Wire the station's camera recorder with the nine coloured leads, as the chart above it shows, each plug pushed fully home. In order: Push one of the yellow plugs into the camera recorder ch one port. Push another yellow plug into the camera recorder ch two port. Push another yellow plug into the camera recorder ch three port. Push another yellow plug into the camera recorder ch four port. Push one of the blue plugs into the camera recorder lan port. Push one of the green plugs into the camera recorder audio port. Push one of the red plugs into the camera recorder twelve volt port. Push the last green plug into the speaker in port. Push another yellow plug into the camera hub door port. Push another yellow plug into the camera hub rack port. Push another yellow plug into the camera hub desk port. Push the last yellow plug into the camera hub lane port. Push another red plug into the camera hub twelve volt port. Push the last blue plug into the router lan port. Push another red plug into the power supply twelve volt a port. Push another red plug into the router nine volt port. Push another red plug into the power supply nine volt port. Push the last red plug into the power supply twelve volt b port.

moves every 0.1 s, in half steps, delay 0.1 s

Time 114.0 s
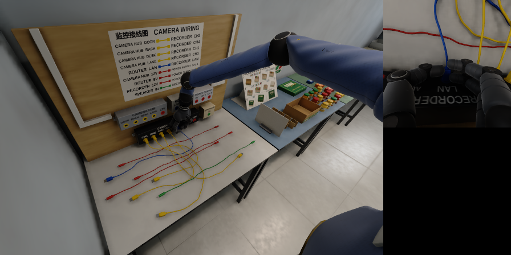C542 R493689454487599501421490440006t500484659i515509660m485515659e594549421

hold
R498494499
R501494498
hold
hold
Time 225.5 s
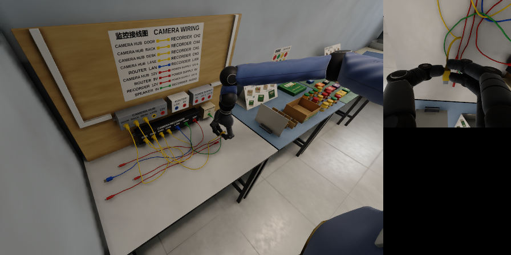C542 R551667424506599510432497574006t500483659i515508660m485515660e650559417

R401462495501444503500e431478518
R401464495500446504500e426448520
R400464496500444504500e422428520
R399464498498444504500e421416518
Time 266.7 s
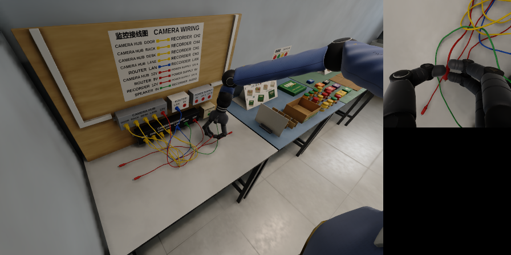C542 R545679434488597480409497542002t500487659i515511659m485512661e648550419

R511434543517444493500i500490494m500484491
R506434547519444493500t500516489
R501438549518444495500i500489494m500483491
R497442552519444498500
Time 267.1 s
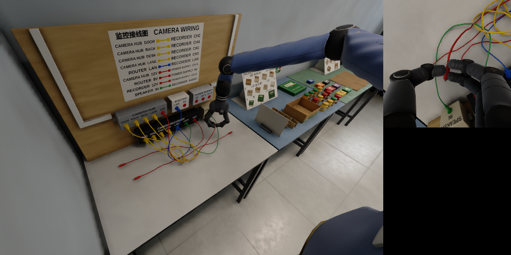C542 R547666444497599489400498503002t500487659i515511659m485512661e644540421

R494446555518444500500t500517488m500482490
R490448557517444501500t500518488i500488493e488464503
R485450559518444504500
R481454562517446506500t500519487i500487492m500481489
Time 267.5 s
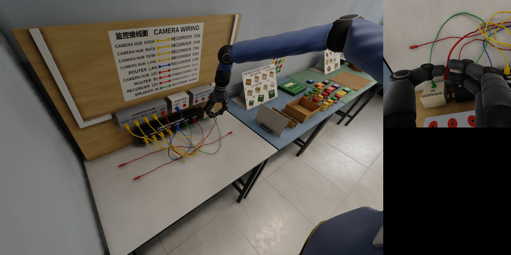C542 R546656456498600501407498463002t500487659i515510660m485512662e642532421

R478460565517450506500
R472466568514456507500t500520486m500480488
R471482561509472504500
R472494549
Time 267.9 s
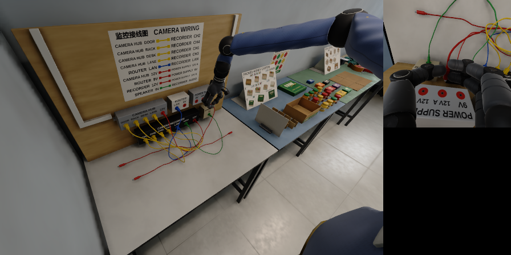C542 R540649471491599509425499434002t500487660i515510660m485512662e642528421

R483498525
Rt500518488i500489493m500482490
R500496496t500515490i500491494m500484491
hold
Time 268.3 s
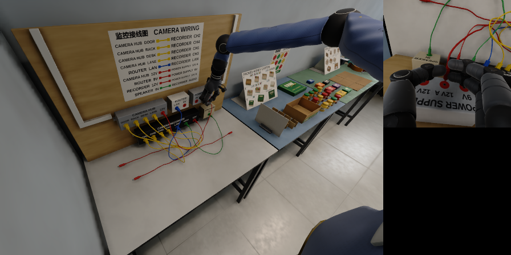C542 R537649476491599509426500432002t500487660i515510660m485512662e637528422

hold
hold
hold
R499498497
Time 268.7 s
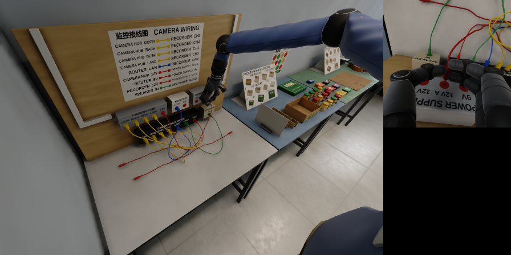C542 R537649476491599510426500432002t500487660i515510660m485512662e637528422

hold
R500496496
hold
hold
R498496499
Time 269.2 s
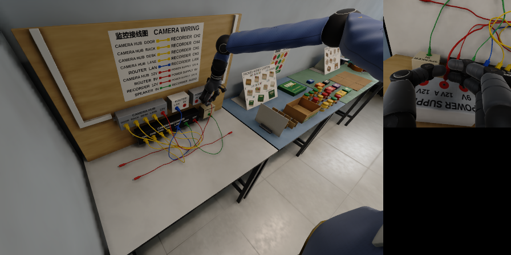C542 R537649476491599510426500432002t500487660i515510660m485512662e637528422

R497498501502502501500
R495498502
R495498502504504502500e493502501
R495496502503504504500e493498501
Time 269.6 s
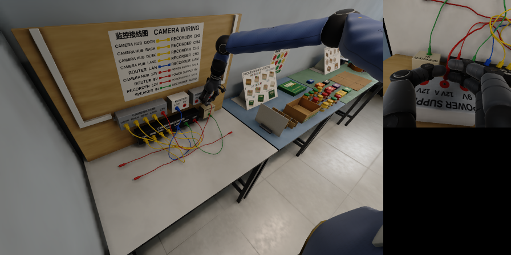C542 R536649477491599511426500433002t500487660i515510660m485512662e637529422

R496498500e493504501
R496498503502502501500
R494500504
R492494507
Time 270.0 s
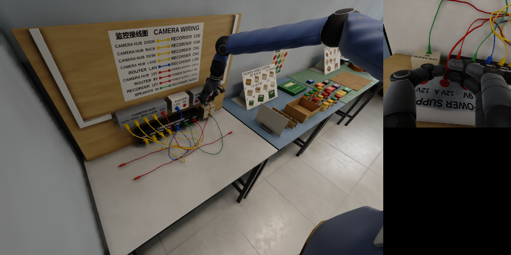C542 R535650478490599512424500435002t500487660i515510660m485512662e636528422

R494496508
R494496508
R492496507t500517488i500489493m500483490
R491494509t500519487i500487492m500481489
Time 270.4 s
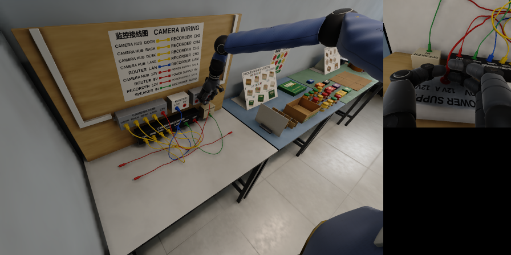C542 R534650480490599512424500435002t500487660i515510660m485512662e634528422

R491494509t500520485i500486491m500480488
R490496511
R488496512
R489494510
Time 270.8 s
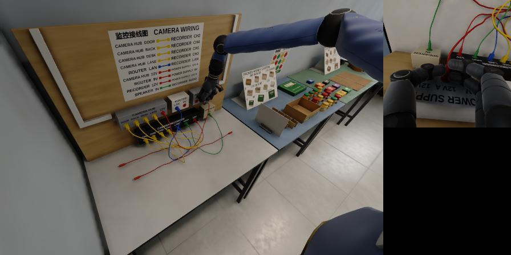C542 R534650481490599512424500435002t500487660i515510659m485512662e633529423

R488494512
R487494514
R485494517
R499496497
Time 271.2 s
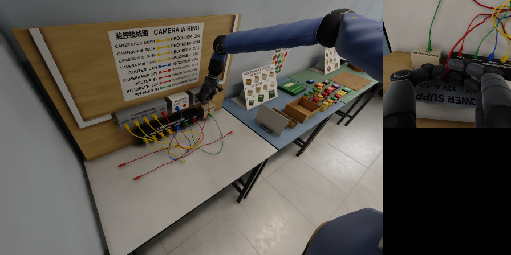C542 R534650481490599512424500435002t500487659i515510660m485512662e632529423

R499496497
hold
hold
hold
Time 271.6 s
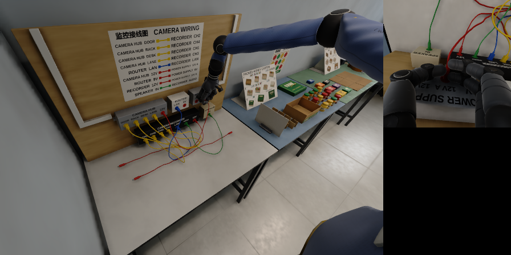C542 R533650481490599512424500435002t500487659i515510659m485512661e633529423

hold
R498494499
R499494497
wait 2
R500494496t500518487i500488493m500482490
Rt500507493i500498497m500493494
Rt500494499i500508500m500506498
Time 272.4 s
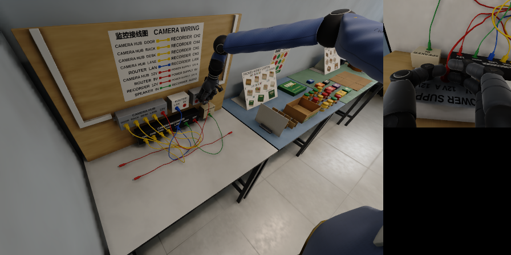C542 R533650481490599512424500435002t500487660i515510659m485512662e633529423

Rt500489501i500512501m500511499
Rt500488502i500512502m500512500
Rt500493500i500507501m500507500
Rt500498499i500502500m500502500
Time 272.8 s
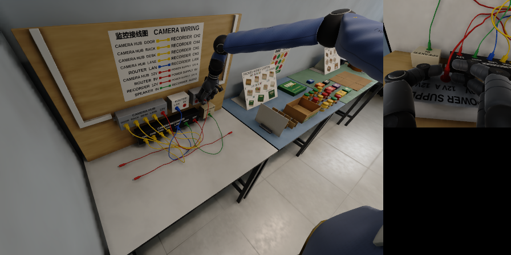C542 R534650481490599512424500435020t500478660i515520660m485521660e633529423

R500494496
R503476495
R502458487
R489450459500494500500
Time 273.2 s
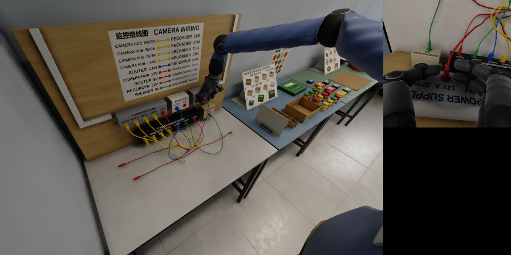C542 R534648481490599512424500435025t500476659i515523660m485523660e634528422

R474458424500484500500
R459472396500476500500e496488500
R446488381498468499500e481488502
R438500375498464499500e467494504
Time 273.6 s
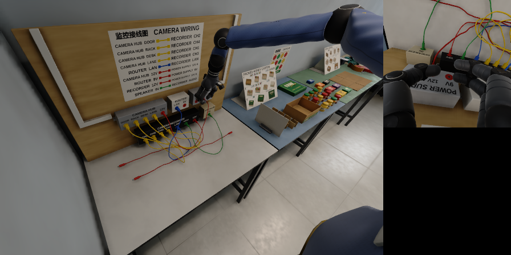C542 R530641471488599512429500429025t500476659i515523660m485523660e637525422

R436508374498464499500
R435510376498464499500
R433512377496462498500
R433516381496462498500e433506506
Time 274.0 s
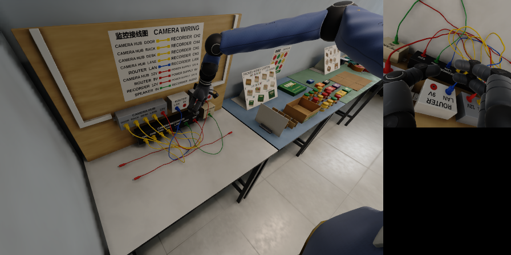C542 R516642442486599509452501412025t500476659i515523660m485523660e629524423

R428520381498464499500e425504504
R425522384498464499500e417510502
R424528386498464499500e411518500
R419528391500464500500e404518496
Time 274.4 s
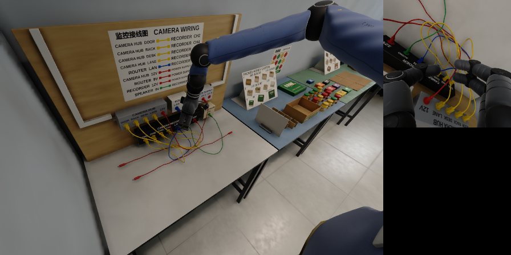C542 R501647418486599504477501403025t500476659i515523660m485523660e613525424

R419534395500464500500e398526491
R415538400498464499500e395526488
R411544404498464499500
R406546413500464500500
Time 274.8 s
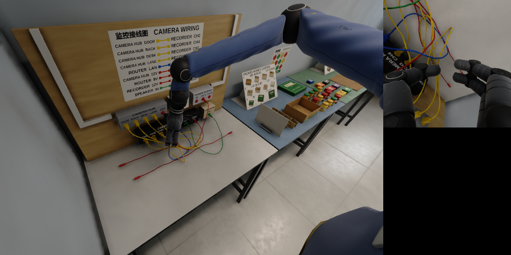C542 R483654396487599500504500400025t500476659i515523660m485523660e591529422

R404554419500464500500
R403562429500464500500e383542462
R401568442501464503500e384540456
R406576460501466503500
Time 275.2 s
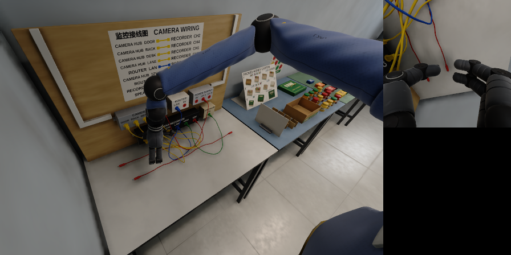C542 R463666379489599496530500405025t500476659i515523660m485523660e565536415

R416576477502468501500
R443572490502478501500
R465554499501486503500
R489530504
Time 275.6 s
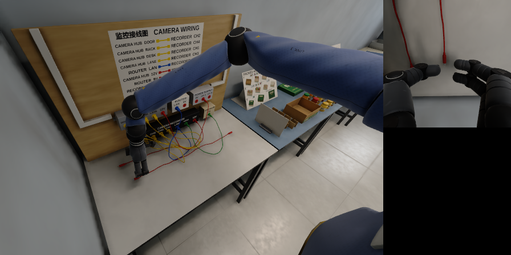C542 R445682373490599494550499414025t500476659i515523660m485523660e546545405

R497508501
hold
hold
hold
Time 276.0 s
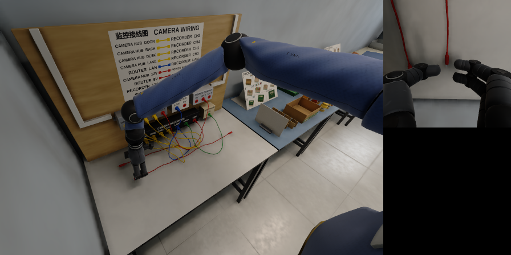C542 R444687374490599493553500415025t500476659i515523660m485523660e544548404

hold
R503498499
hold
R503496499
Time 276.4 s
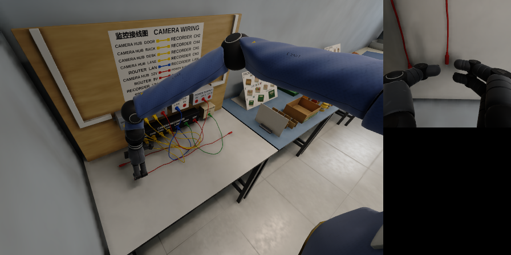C542 R444687374489599493553500415025t500476659i515523660m485523660e544548404

hold
hold
R499498497
R499510497501498498500t500503499i500499499m500499499
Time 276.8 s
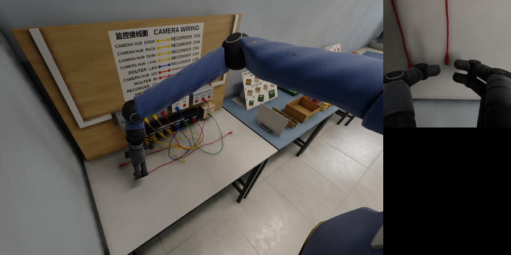C542 R444687374489599494552500415025t500476659i515523660m485523660e545548404

R499534497498496495500t500506498i500496499m500496499
R499554497497496492500t500503499i500499499m500499499e466534475
R501560498497496492500t500505498i500496499m500496499
R500552500498496495500t500498501i500500501m500500501
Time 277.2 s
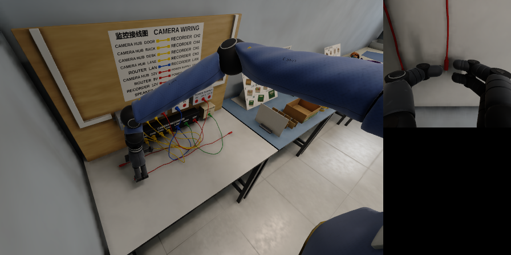C542 R444695374494599492555496416018t500480657i515520659m485521659e541552401

R501538498
R502522496
hold
R499500497
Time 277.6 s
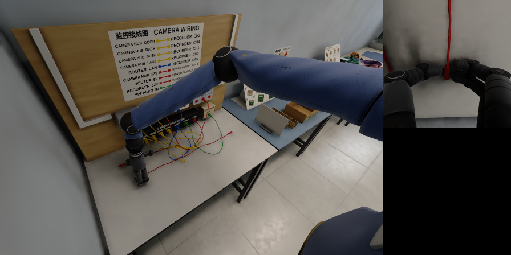C542 R444703374496599491556495417020t500478658i515520660m485520660e538558399

R499498497
hold
R501500498t500505500i500495500m500495500
R501502498
R499504497i500495500m500495500
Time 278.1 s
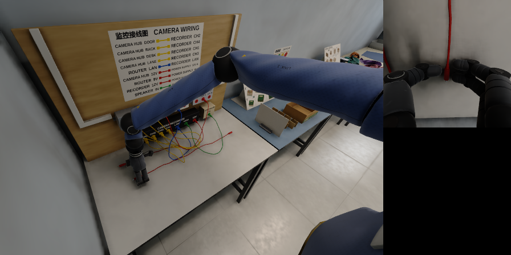C542 R444703374495599491556495417018t500479658i515519660m485520660e538558398

Rt500503501i500496501m500495500
Rt500503501i500496501m500495500
Ri500496501m500495500
Rt500499500i500496501m500499500
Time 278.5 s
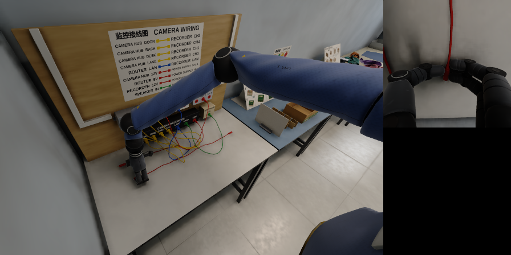C542 R444703374495599491555495417008t500484658i515514659m485514660e538558398

R502504496i500495500
Rt500503498i500498499m500496498
Rt500506498i500498499m500495498
Rt500504499i500500499m500497499
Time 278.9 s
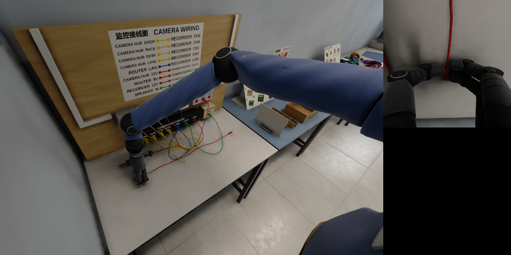C542 R444703374495599491555495417005t500484658i515510659m485512660e538558398

Ri500499500
hold
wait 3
R501498498
R501490498
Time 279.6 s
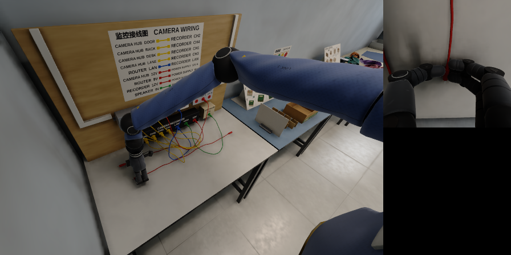C542 R444703374495599491556495417004t500485658i515511659m485512660e538558398

R502468496
R502440496m500496498
R501440498t500503498i500497499
R501466498t500504498
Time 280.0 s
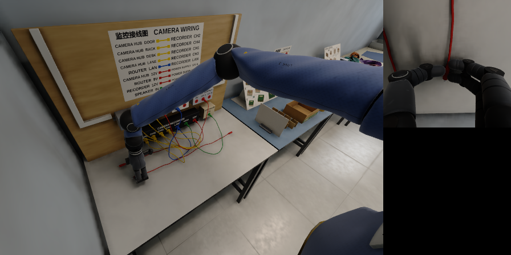C542 R444697374495599491556495417004t500485658i515511660m485511660e539554400

Rm500495498
Rt500505497i500497498
Rt500506497i500496498m500494497
R509494486
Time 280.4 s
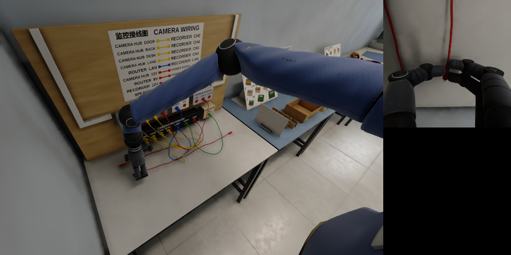C542 R444693374495599491556495417003t500485658i515511660m485511660e540552401

R525490466e506494505
R547484443500502500500t500507496i500495498m500493497
R569476425500504500500
R590470419498512499500t500508495i500495497m500492496
